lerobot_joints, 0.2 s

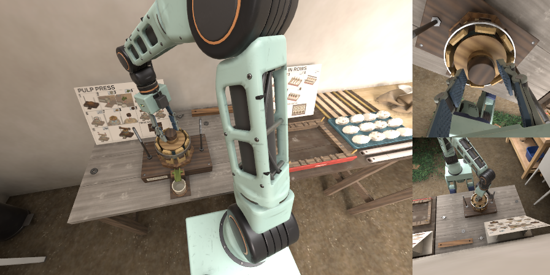R joints -10 23 24 98 -12 72 -7, 416 193 215, -14 -15 -98, 71 -71 0, 60. Torso joints 338. Base. Camera -5 121 669, 62 -12 -78, -19 -98 0
{"j1.pos": -10.2, "j2.pos": 23.3, "j3.pos": 23.7, "j4.pos": 98.1, "j5.pos": -12.3, "j6.pos": 72.5, "j7.pos": -6.9, "grip.pos": 44, "t1.pos": 337.9, "forward.pos": 0.0, "left.pos": 0.0, "turn_left.pos": 0.0}

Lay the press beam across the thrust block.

{"j1.pos": -9.5, "j2.pos": 22.2, "j3.pos": 24.0, "j4.pos": 97.0, "j5.pos": -11.6, "j6.pos": 74.2, "j7.pos": -8.4, "grip.pos": 44, "t1.pos": 338.0, "forward.pos": -0.1, "left.pos": -0.1, "turn_left.pos": 0.0}
